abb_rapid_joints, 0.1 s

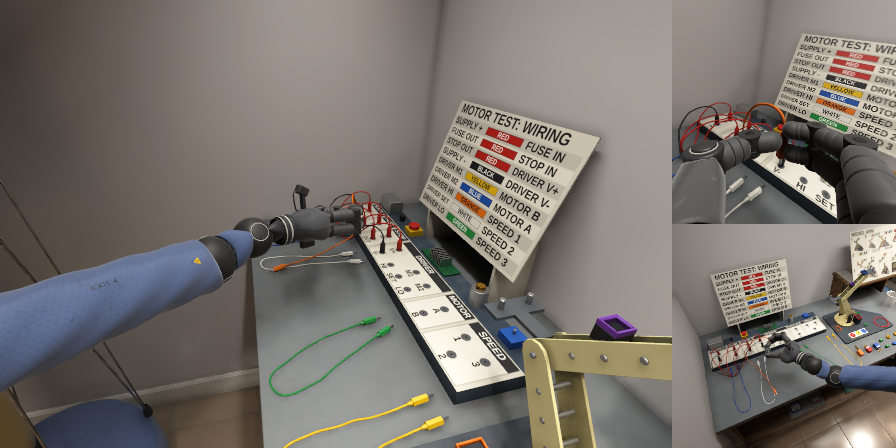R joints 19 41 -57 98 26 -15 120, 865 -170 171, 94 31 -12, 32 -93 18, 1, tips 0 -14 159, 15 8 160, -15 11 161. Torso joints 933. Base. Camera 543 -840 538, 34 81 -47, 92 -39 0
MoveAbsJ [19.5,40.6,-56.6,98.2,26.2,-14.7,120.5], vmax, fine, tool0;
g_MoveTo 0.7;
Set_thumb [0.0,-14.0,159.5];
Set_index [15.2,7.6,160.3];
Set_middle [-15.2,10.8,161.1];
Set_torso [933.3];
Set_base [0.0,0.0,0.0];

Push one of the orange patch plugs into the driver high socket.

MoveAbsJ [19.8,37.4,-55.1,87.6,27.2,-5.5,127.1], vmax, fine, tool0;
g_MoveTo 0.1;
Set_thumb [0.0,2.7,148.5];
Set_index [15.2,-4.7,152.6];
Set_middle [-15.2,-4.8,152.4];
Set_base [0.1,0.0,0.0];
